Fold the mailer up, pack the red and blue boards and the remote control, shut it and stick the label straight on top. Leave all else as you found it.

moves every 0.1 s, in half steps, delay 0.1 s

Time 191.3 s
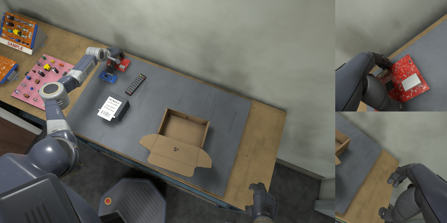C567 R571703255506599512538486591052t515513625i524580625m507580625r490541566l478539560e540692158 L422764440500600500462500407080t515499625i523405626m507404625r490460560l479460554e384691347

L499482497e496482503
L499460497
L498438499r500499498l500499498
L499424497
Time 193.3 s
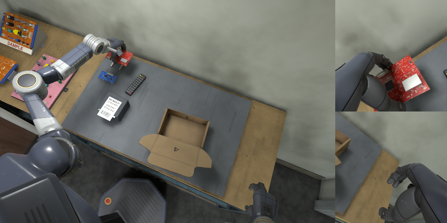C567 R571703255506599512538486591052t515513625i524580625m507580625r490541566l478539560e540692158 L435734426500600500463500407080t515499625i523405626m507404625r490458556l478458551e374665344

L568498420e508468502
L567498421498498499500e513470504
L569498422e521474508
L567498421500498500500e526480510
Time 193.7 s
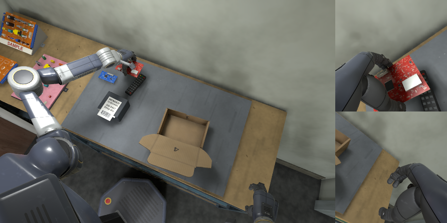C567 R571703255506599512538486591052t515513625i524580625m507580625r490541566l478539560e540692158 L450734409500600500464500407080t515499625i523405626m507404625r490458556l478458551e376659344

L567498421e527490513
L567498421498498499500e534494517
L569498422e544492519
L568498424500498500500e548498521
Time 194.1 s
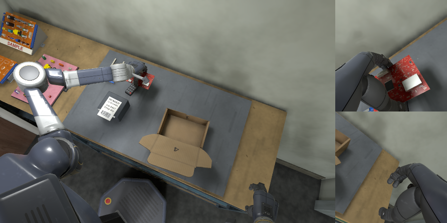C567 R571703255506599512538486591052t515513625i524580625m507580625r490541566l478539560e541692158 L465734392500600500465500406080t515499625i523405626m507404625r490458556l478458551e383656347

L566498423500498500500e554502522
L567498421e563506522
L567498421498498499500e568504520
L567500421e574504518
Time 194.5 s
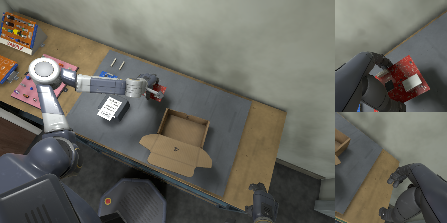C567 R571703255506599512538486591052t515513625i524580625m507580625r490541566l478539560e540692158 L480734375500600500466500406080t515499625i523405626m507404625r490458556l478458551e396657352

L566498423500498500500e582508515
L566498423e583510512
L566500423e589508505
L566500423500498500500e593514501
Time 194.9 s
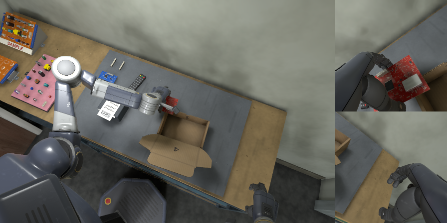C567 R571703255506599512538486591052t515513625i524580625m507580625r490541566l478539560e541692158 L495734358500600500467500406080t515499625i523405626m507404625r490458556l478458551e414658354

L566498423e597514493
L566498423e593512487
L562506428e589516481
L552520439498498499500e579522478
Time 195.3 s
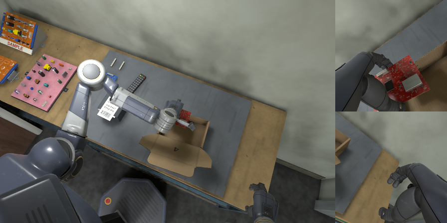C567 R571703255505599512538486591052t515513625i524580625m507580625r490541566l478539560e540692158 L510735341499600500468500405080t515499625i523405626m507404625r490458556l478458551e435661351

L535538455e563528480
L516556477501500498500
L503568493
L498572499
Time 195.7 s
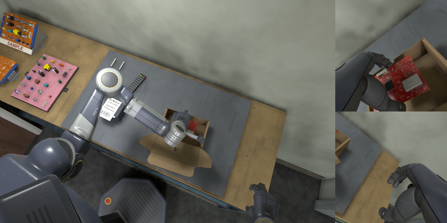C567 R571703255505599513538486591052t515513625i524580625m507580625r490541566l478539560e540692158 L516746335500600500469500405080t515499625i523405626m507404625r490458556l478458551e444669348

L497568501e512536494
L497560501e512530493
L498550499e510528494
L496536498
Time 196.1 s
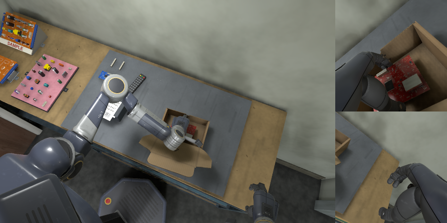C567 R571703255505599512538486591052t515513625i524580625m507580625r490541566l478539560e540692158 L516760335500600500469500405080t515499625i523405626m507404625r490458556l478458551e447677347

L496522500
L497508501t499486500r500499500
hold
hold
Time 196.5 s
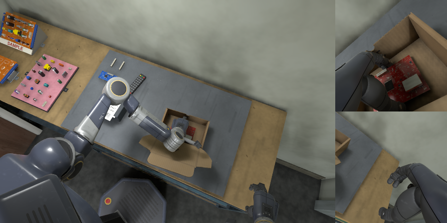C567 R571703255505599512538486591052t515513625i524580625m507580625r490541566l478539560e540692158 L516764335500600500469500405080t514500625i523405626m507404625r490457556l478458551e447679347

hold
hold
hold
L496498503t502486501
hold
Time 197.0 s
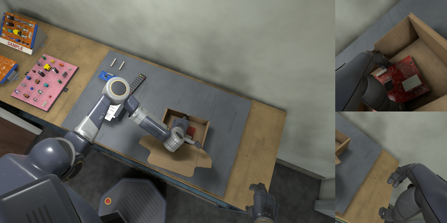C567 R571703255505599513538486591052t515513625i524580625m507580625r490541566l478539560e540692158 L516763335500600500469500405080t514500624i523405626m507404625r490457556l478458551e447679347

hold
hold
Lt501492501i500505501m500504500
Lt500499500i500501500m500501500
Lt500501500i500499500m500499500
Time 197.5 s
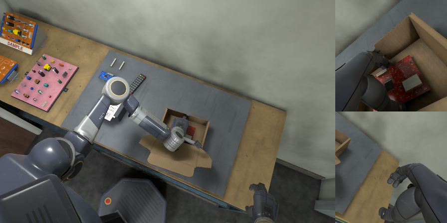C567 R571703255505599513538486591052t515513625i524580625m507580625r490541566l478539560e540692158 L516763335500600500469500405081t515500624i524405626m507404625r490457556l478458551e447679347

Lt500502500i500497500m500497500
Lt500503500i500496500m500496500
Lt500503500i500496500m500496500
Lt500504500i500499500m500498500r500500503l500501504
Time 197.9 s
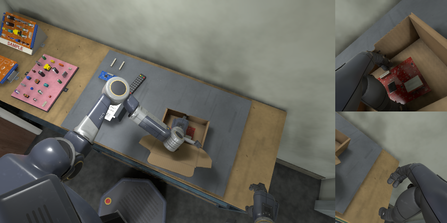C567 R571703255505599513538486591052t515513625i524580625m507580625r490541566l478539560e540692158 L516763335500600500469500405088t515504624i524401626m507401625r490457556l478458551e447679347

Lr500501504l500501503
Li500501500r500502507l501502506
Li500499500r500501504l500500503
L496494500r500499503l500500503
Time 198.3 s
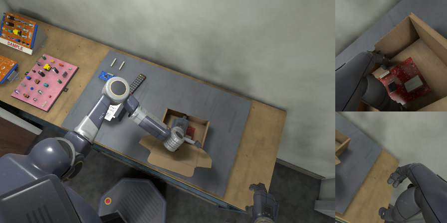C567 R571703255505599513538486591052t515513625i524580625m507580625r490541566l478539560e540692158 L516763335500600500469500405092t514507624i524401626m507400625r490459561l478460555e447679347

L496476500r500500502l500500502
L498456499r500500502
L498436499e493464505
Re501500503 L498422499r500501501l501500501e491452505
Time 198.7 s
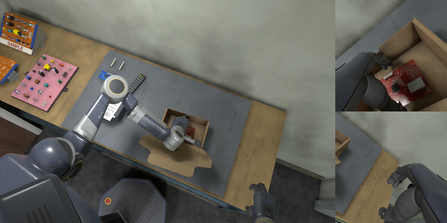C567 R571703255505599513538486591052t515513625i524580625m507580625r490541566l478539560e540692158 L515757335500600500469500405092t514507624i524399626m507400625r490459564l478460558e445674348

L497414501r500501501e492450503
L496418500e490458502
L496430500r500500501l500501501e491462500
L497450501r500500501
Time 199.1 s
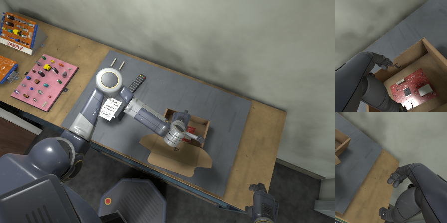C567 R571703255505599513538486591052t515513625i524580625m507580625r490541566l478539560e540692158 L515739335500600500469500405092t514507624i524399626m507400625r490460565l479460559e442663349

L498474499
hold
hold
L497500501
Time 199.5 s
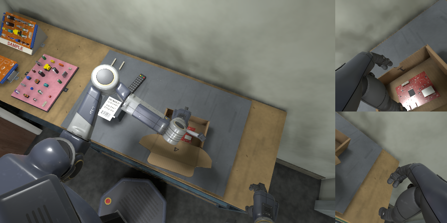C567 R571703255505599512538486591052t515513625i524580625m507580625r490541566l478539560e541692158 L515734335500600500469500405092t514507624i524399626m507400625r490460566l478461560e442662349

L497500501
hold
L497500501
hold
L497500501
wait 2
L473498518t501495500i500504500m500505500
L447498536
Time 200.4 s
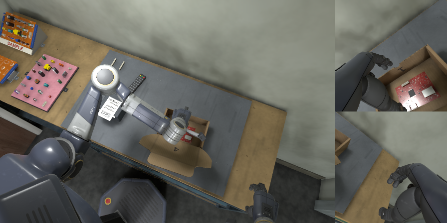C567 R571703255505599513538486591052t515513625i524580625m507580625r490541566l478539560e540692158 L515734335500600500469500405092t515507624i524400626m507400625r490460566l478461560e440662350

L429496550t500495500i500504500m500505500e423486521
L421496557500502500500t500496500i500504500m500505500e409480518
L418496560t500496500i500504500e400484514
L418496560500502500500e397486506
